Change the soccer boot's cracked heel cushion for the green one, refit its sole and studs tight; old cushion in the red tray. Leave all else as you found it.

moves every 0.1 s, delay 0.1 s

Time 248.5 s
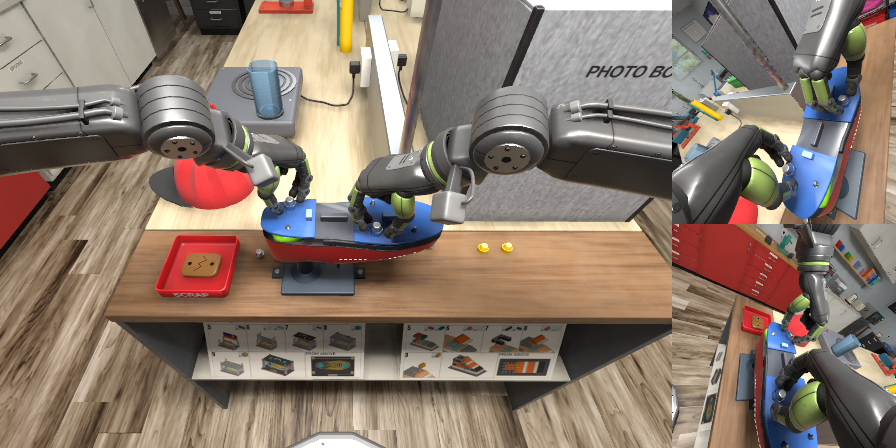C550 R515593325497600501413497550023t515528624i524566626m506566625r490540564l479540556e610547289 L480592340502600503436503424024t515473624i524434626m506434625r490459563l478461559e393538291 E500550

R500501500500460500500e485532513 L501500499500459500500
R500501499500455500500l500500501e474534520 L501500500500454501500
R500502499500448500500l501500501 L501500500500448501500
R499500499501460500500 L501500499500460501500
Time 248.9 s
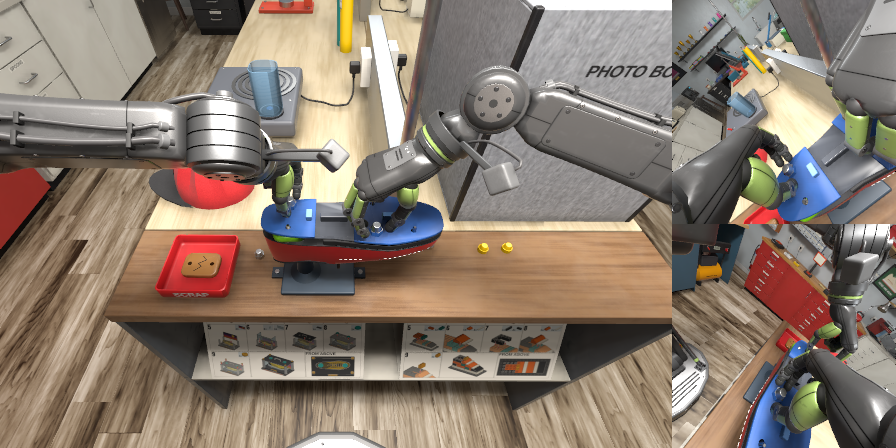C550 R515594326497600499401496485023t515528624i524566626m506566625r490540566l478539559e604557295 L480593340500600503499503400024t515473624i524434626m506434625r490459565l478461559e405536299 E500550

R499500499500480500500 L501500498500481501500
hold
Rt499498501 L499499498500499500500
hold
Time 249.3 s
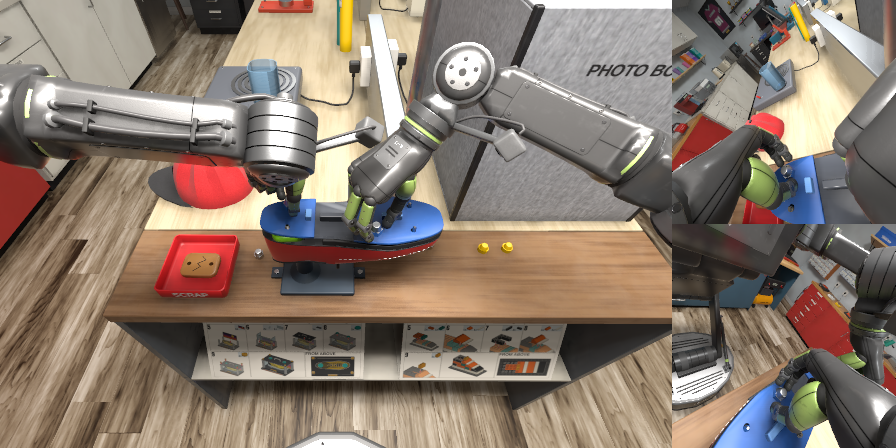C550 R515594325496600497414495449023t516528624i524566626m506566625r490540566l479539559e595559300 L481593340499600504535504406024t515473624i524434626m506434625r490459565l478461559e415535304 E500550

hold
Rt500502500i500497500m500498500 Lt500499500i500503500m500502500
R500501499501502500500t500506500i500494500m500495500 L500499499500501500500t500496500i500506500m500504500
L499499499500502500500m500504500
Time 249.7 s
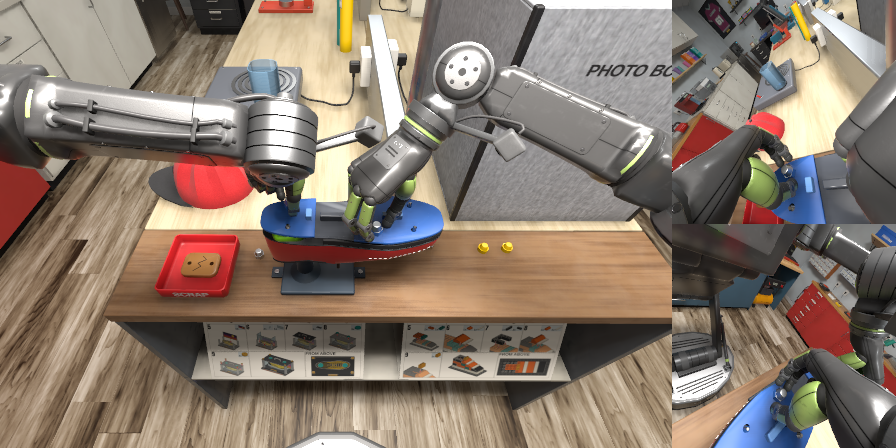C550 R515594325497600497414496449022t515528625i524565626m506565625r490540566l479539559e595558300 L481593340499600504535504406022t515472624i524435626m506435625r490459565l478461559e415535304 E500550

R500501499500502500500t500506500i500494500m500495500 L499499498500502500500t500496500i500506499m500504500
R500501499500503500500t500506499i499499499m500495500 L499499499500503500500t500497500m500504500
R500501499500504500500t500502499i499497499m500499500 L499499499500504500500t499502500i500501499m500504500
R500501499500507500500t501509497i499494498m500497498r500500499 L499499499500507500500m500505500
